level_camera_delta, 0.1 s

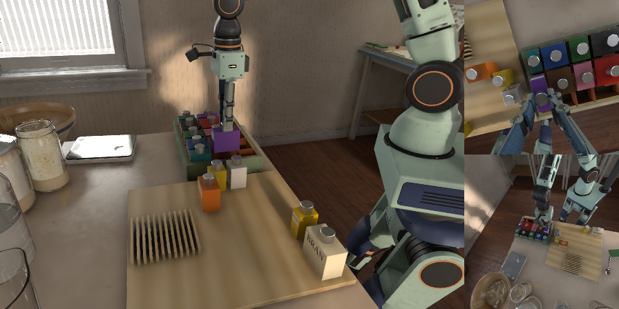R -10 330 764, -1 100 0, -28 -1 96, 25. Base. Camera 480, 1 49 87, 100 -2 0

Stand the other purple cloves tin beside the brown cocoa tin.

R500516500500500500476
